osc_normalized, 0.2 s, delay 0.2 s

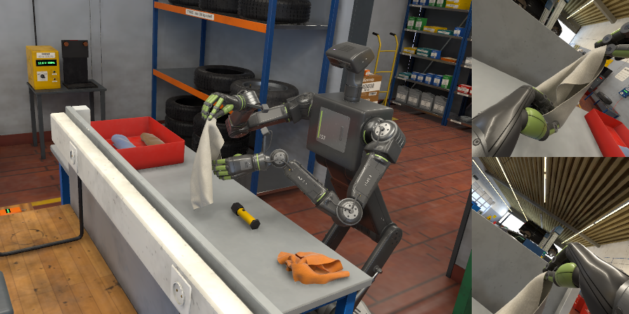R 607 -82 1223, 79 21 -57, 56 14 82, 0, tips 16 43 125, 22 52 126, 2 47 126, -13 46 122, -28 49 109. L 568 -74 1055, 27 -90 -33, -96 -29 0, 16, tips 15 -31 124, 21 -61 125, 4 -62 125, -12 -62 122, -28 -64 110. Base. Camera 1379 1242 1670, -52 -78 -36, -84 53 8

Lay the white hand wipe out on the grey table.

[0.000, 0.000, 0.000, 0.000, 0.000, 0.000, 1.00, 0.000, 0.000, 0.000, 0.000, 0.000, 0.000, 0.000, 0.000, 0.000, 0.000, 0.000, 0.000, 0.000, 0.000, 0.000, 0.003, 0.005, -0.002, 0.000, 0.000, 0.000, 0.95, -0.003, -0.015, 0.000, 0.000, 0.025, 0.001, 0.000, 0.019, 0.000, 0.000, 0.019, 0.000, 0.000, 0.023, 0.000, 0.000, 0.000, 0.000]
